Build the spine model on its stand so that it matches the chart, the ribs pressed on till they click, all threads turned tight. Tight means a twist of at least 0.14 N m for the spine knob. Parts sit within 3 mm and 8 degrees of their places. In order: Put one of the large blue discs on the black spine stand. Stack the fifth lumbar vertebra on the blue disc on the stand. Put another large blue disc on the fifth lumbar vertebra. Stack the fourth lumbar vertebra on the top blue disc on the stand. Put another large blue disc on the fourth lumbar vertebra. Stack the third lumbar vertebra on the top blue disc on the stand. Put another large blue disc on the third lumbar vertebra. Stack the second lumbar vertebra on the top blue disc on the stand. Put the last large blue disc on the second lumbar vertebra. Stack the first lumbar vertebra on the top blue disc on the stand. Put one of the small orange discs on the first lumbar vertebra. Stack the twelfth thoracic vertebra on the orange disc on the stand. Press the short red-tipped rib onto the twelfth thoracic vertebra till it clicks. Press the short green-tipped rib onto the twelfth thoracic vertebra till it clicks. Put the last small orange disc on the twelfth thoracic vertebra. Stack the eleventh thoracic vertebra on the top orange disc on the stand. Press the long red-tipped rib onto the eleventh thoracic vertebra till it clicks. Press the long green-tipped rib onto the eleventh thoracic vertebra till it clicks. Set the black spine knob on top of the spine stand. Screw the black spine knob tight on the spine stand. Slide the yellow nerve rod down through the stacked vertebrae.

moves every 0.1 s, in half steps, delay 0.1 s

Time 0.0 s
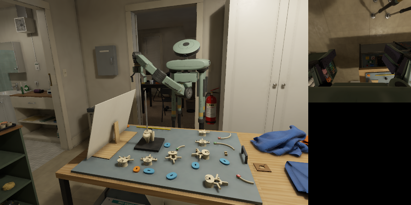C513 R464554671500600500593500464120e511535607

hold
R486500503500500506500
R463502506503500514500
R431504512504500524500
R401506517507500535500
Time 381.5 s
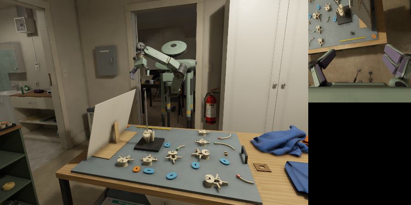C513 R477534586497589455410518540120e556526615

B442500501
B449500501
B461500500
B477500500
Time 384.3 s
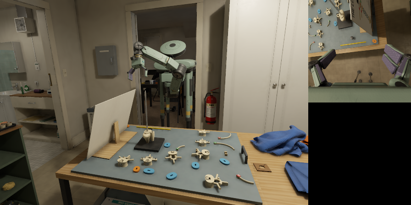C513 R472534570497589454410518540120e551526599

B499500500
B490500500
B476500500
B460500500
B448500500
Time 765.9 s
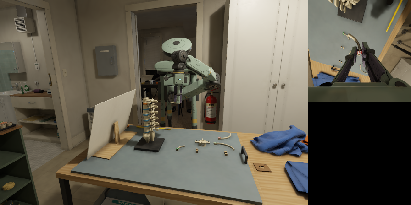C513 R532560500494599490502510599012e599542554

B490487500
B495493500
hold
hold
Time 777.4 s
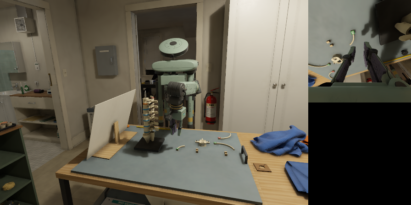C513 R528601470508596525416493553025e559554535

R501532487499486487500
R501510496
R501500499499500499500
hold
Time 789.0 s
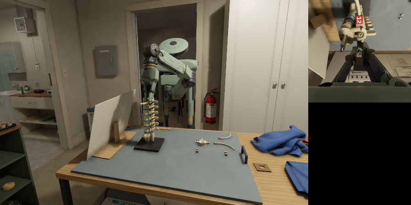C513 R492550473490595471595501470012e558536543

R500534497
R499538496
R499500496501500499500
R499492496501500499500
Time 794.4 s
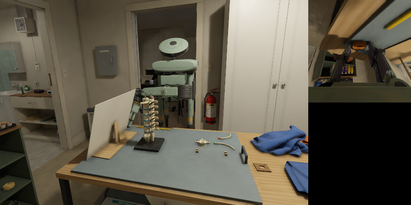C513 R447615560458584465548488413049e549556533

R500500500
R500500500499500499480
hold
hold
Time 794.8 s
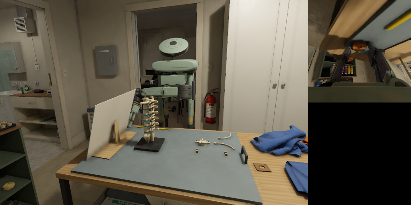C513 R447615560459584465548487413045e549555533

hold
hold
hold
hold
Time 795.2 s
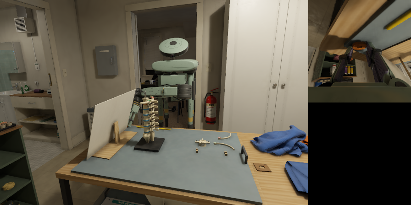C513 R447615560459584465548487413037e549555533

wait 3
R500480500507492504500
R501458499514482511500
R503442497521468518500
R504438496530458524500
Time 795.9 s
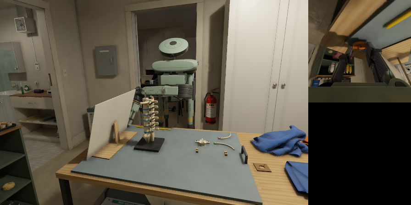C513 R448610560457584467556495417037e552555534

R504440496534452526500
R504444496535450527500e523520500
R504446496537448526500
R501448496538448527500
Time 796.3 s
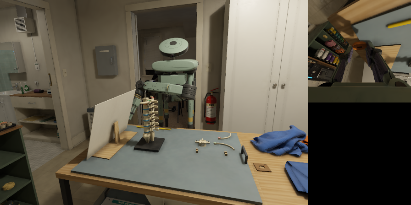C513 R449597559452583471578525443037e557558534

R501452496538450524500
R504454496538450524500
R504454496540450523500
R504454496541452521500
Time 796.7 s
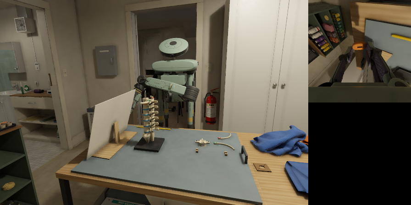C513 R449587558448582476585550485037e561559534

R504454496541452521500
R504456496542452520500
R503456497542450520500
R503456497544452519500
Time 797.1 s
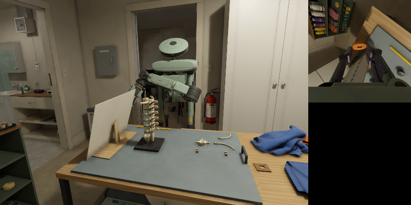C513 R450578558443580482574560530037e563559535

R504456496544452519500
R504458496545452517500
R504458496545454517500
R504458496547454516500
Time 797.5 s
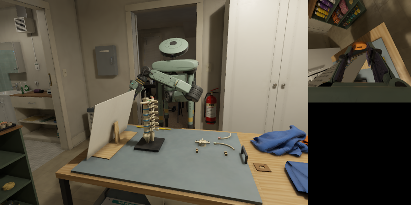C513 R451569557439578487549551571037e566558536

R504458496548454514500
R504460496547454513500e507494504
R506458494548454514500
R507460493549454513500
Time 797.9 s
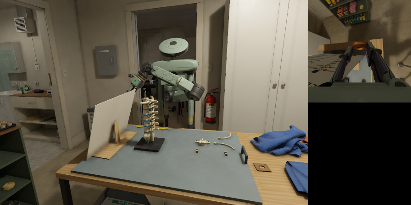C513 R452560556434575491517526595037e569557537

R506460492549456510500
R506460492551456509500
R507462490551456509500
R509462489549456507500
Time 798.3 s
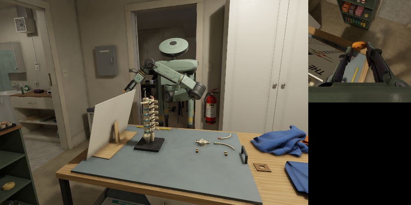C513 R454552554431572497485490598037e572554540

R509462486549456507500
R510462484551456506500
R511464483551456506500
R513464479552456504500
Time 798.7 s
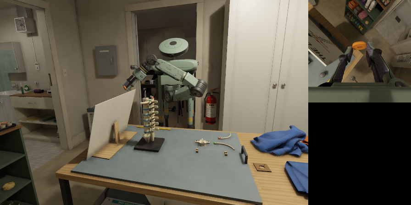C513 R455544551428570500457456579037e575550542

R511466477552458504500
R514468475552458502500
R517468472551458500500
R517468469552458499500
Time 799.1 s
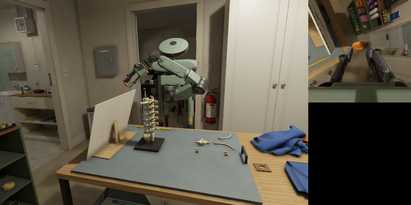C513 R458537546427568504439432541037e578546546

R519472465552458499500
R520474460551458497500e508482514
R524476453551456495500e503484511
R527478448548456492500e493494499
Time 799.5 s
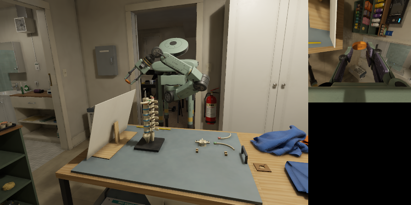C513 R462531539426567507433426494037e580542549

R531484441547456490500e492494497
R534488432545456489500e487494496
R543496415544456485500e483494494
R548502398541454482500e472498486
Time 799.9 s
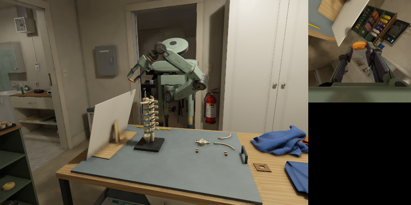C513 R469528526429570507437441449037e577541548

R553510388538452479500e466494486
R556514383537450478500e462482493
R556514383533450479500
R554512387530452479500
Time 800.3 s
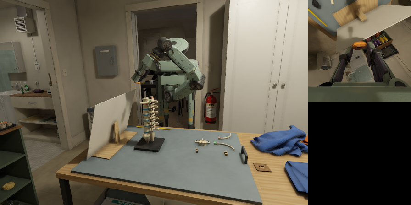C513 R479529506437577506450465421037e572540546

R544512408523460483500
R531512435516470487500
R517508466
R507502487501494496500
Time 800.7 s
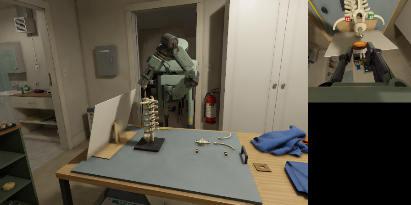C513 R489532486445583504474487404037e561534545

hold
hold
R497502500
R497504500
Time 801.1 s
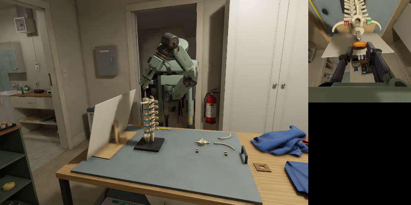C513 R489532485446584503475487404037e561534545

R496508499
R496512499
R496512499500502500500
R499510499
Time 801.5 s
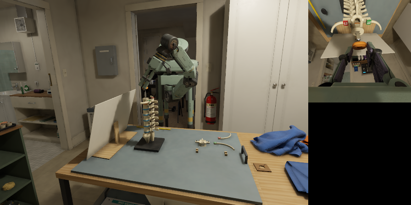C513 R488534485446584503475487404037e561535545

R499510499
R500508500
R500504500
R501502499
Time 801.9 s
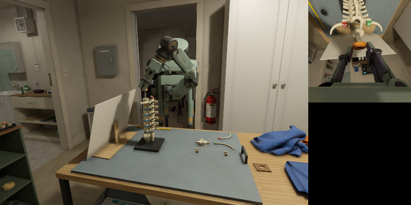C513 R488536485446584503474487404037e562536544

R503504497
hold
R503504500
R500506500
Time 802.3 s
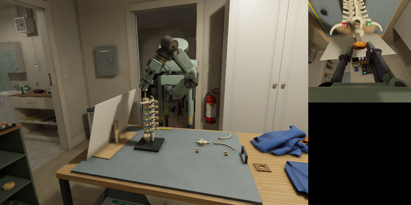C513 R488536484446584503474487404037e563536544

R499506501
R499510501
R499512501
R499510501
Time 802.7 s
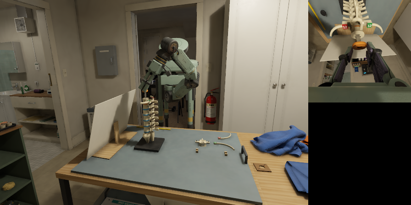C513 R488538485446584503474487404037e564537544

R500504500
R500502500
R499502499
R499502499
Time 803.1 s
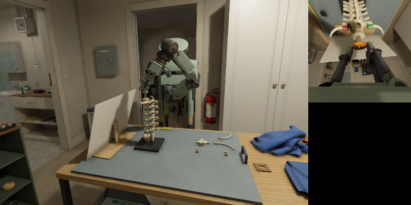C513 R488539485446584503474487404037e564538544

hold
R499506499
R499510499
hold
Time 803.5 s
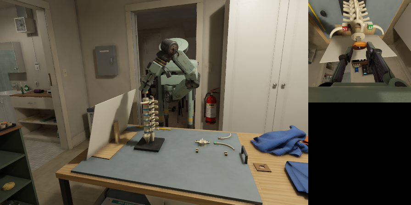C513 R488540485446584504474487404037e565538544

hold
R499502499
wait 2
R500512500
R500524500
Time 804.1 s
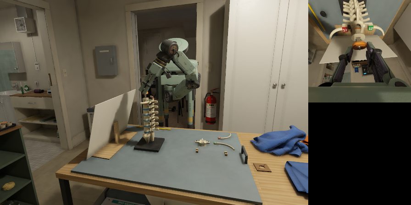C513 R488540485446584503474487404037e565538544

R500530500
R500526500
R500518500
R500508500501500501513
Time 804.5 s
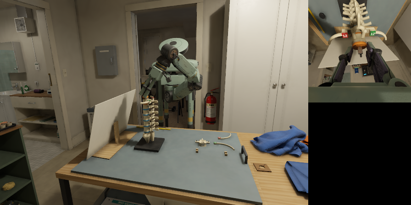C513 R488546485446584503474487404037e569542544

hold
hold
hold
hold
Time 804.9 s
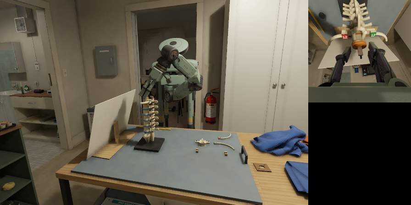C513 R488546485445584504474487404050e569542543

hold
R525494500500498500500
R557488497500494500500
R593488495503486500500
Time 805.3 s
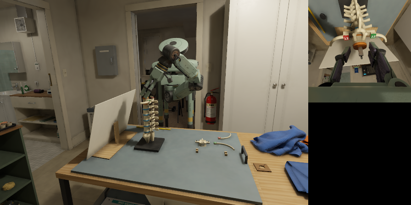C513 R491545485445584503475487404050e570542544

R617494493504476499500
R632506493506464500500
R634514496507456501503
R636520495510452504500e589518561
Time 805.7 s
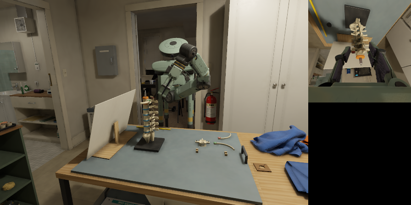C513 R519546483446584493499491400050e589542555

R636522495511448506500e582522563
R636524495511446506500e573522563
R633520495510448504500e562512565
R636518495510448507500
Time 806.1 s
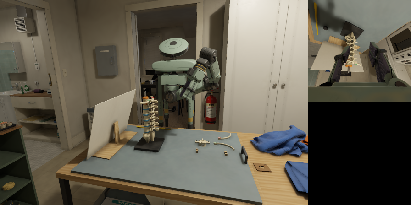C513 R547550482447582478536499407053e605547568

R637516493510448507500
R640518493510446510500
R637516493508446511500
R634514493507448513500
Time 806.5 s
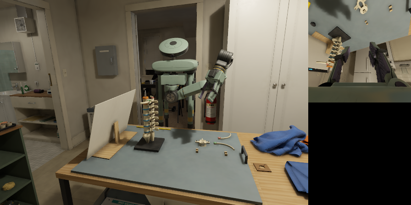C513 R572553481452581467565507424053e612548578

R629512493506452511500
R606510493504460510500
R575508496504472507500
R540504497501484504500
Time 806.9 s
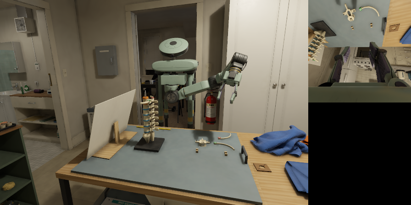C513 R598555479458579455585517450053e617549587

R513502499
R500500500
hold
hold
B501497500
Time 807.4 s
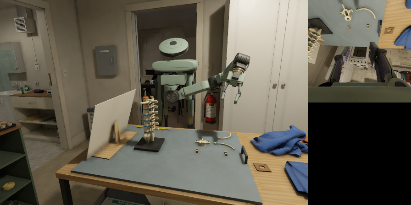C513 R600556479458578454586517452053e618550588

B502493500
B503487500
B503481500
B504476500
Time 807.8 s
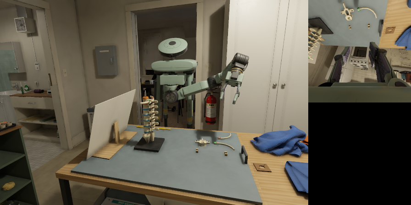C513 R596556479458578454586517452053e613550588

B505472500
B507468500
B508464500
B508461499
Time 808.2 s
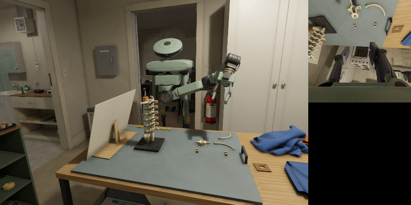C513 R586556481458578454586517452053e604550589

B508458499
B508457500
B509456500
B509455500
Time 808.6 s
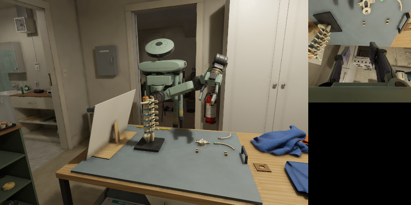C513 R566556482458578454586517452053e581550591

B509456499
B509456500
B509458500
B508460500
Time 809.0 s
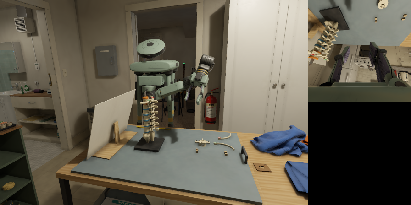C513 R547556484458578454586517452053e563550592

B507464499
B507467499
B506471500
B505476500
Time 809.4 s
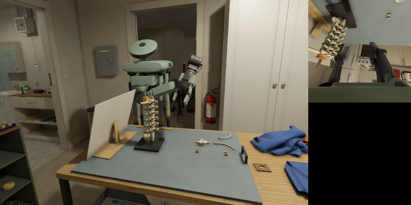C513 R532556485458578454586517452053e549550593

B504481500
B503487500
B502492500
hold
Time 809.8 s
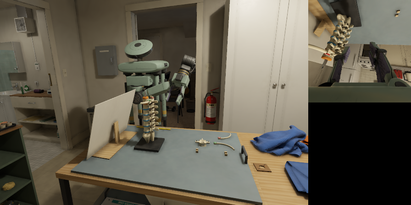C513 R524556485458578454586517452053e542550593

hold
hold
hold
hold
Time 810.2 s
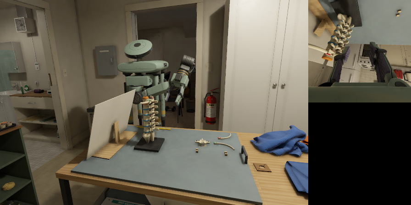C513 R524556485458578454586517452053e543550593

R514516497501496499500
R533536493503490494500
R555564490503484492500
R571586486504478490500
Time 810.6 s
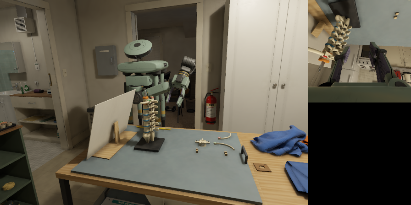C513 R527559485461579453587516454053e543550594

R578598485504476490500
R579600483504474487500
R581600485501474487500
R581600485501474487500
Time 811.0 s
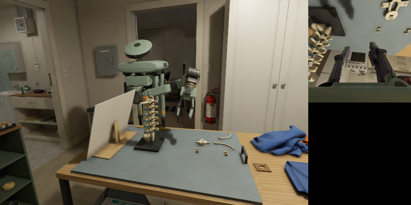C513 R544581481477584450596509472053e546558597

R581598485500474489500
R581594485500474489500
R564576488499478490500
R542552492499484493500
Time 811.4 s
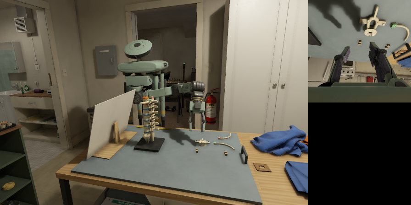C513 R559599478491585448599503487053e548563597

R521526496
hold
R501500499
hold
